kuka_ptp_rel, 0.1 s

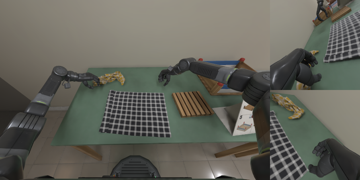R joints 87 39 -103 69 102 -41 3, 597 -206 117, -13 13 -98, 90 43 -6, 35, tips 15 22 124, 21 72 125, 4 72 126, -13 72 122, -28 74 110. L joints 47 38 -27 58 92 -73 -68, 575 291 103, 13 -23 -97, -45 85 -26, 30, tips 15 -25 125, 21 -69 125, 4 -69 125, -13 -70 122, -28 -72 109. Torso joints 392. Base. Head 0 48. Camera 65 -3 622, 67 0 -74, 0 -100 0

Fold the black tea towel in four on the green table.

R: PTP_REL {A1 0.09, A2 0.26, A3 -0.05, A4 0.40, A5 -0.13, A6 0.09, A7 0.18}
L: PTP_REL {A1 -0.23, A2 0.18, A3 0.04, A4 0.60, A5 -0.01, A6 0.09, A7 0.31}
L: GRIP(30.0)
